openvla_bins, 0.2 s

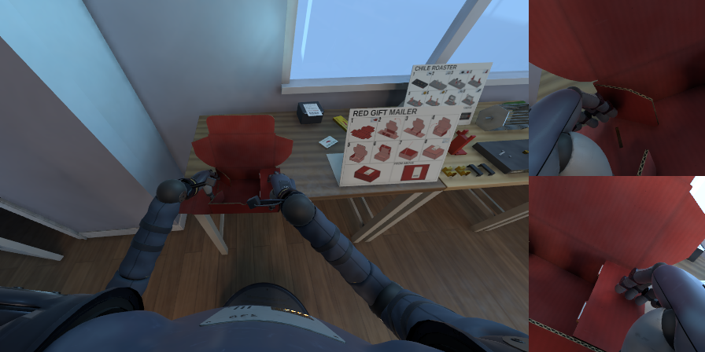R 23 61 620, -21 41 89, 0 -91 42, 86, tips 15 -4 124, 21 97 125, 4 98 125, -12 97 122, -27 97 106. L -187 51 688, 30 50 81, 11 83 -55, 88, tips 14 4 124, 19 -98 125, 4 -100 125, -13 -100 122, -28 -99 105. Base. Head 5 52. Camera 1404, 0 -62 -79

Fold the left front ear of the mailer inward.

128 128 128 128 128 128 190 128 128 128 128 128 128 128 128 128 128 129 128 128 128 128 146 131 126 120 125 137 239 129 128 128 129 128 129 128 128 128 128 128 128 128 128 128 128 128 128 128 128
